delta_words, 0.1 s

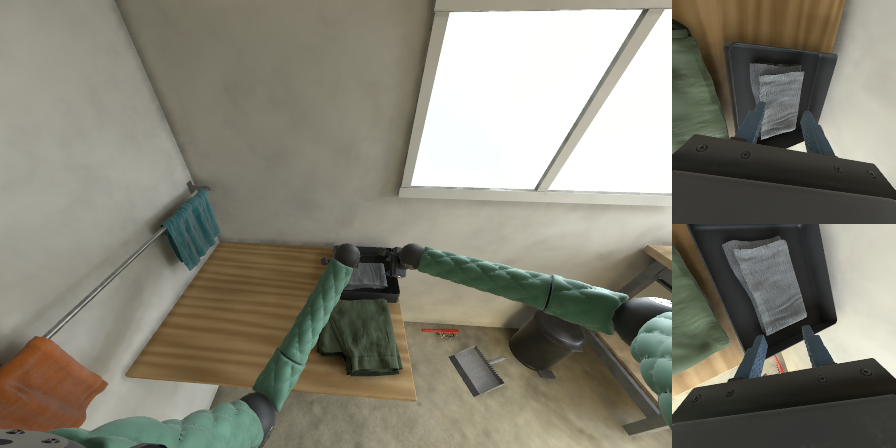R 221 727 644, -18 83 52, 15 -50 85, 50. L 45 727 645, 4 85 53, 19 -53 83, 50. Base. Head 9 37. Camera 1705, 0 61 79, 100 0 0

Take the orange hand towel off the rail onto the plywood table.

R left 4 up 4 tipnear 3 cw 2 tipleft 4 L left 3 up 5 near 5 tipnear 1 cw 2 tipleft 6
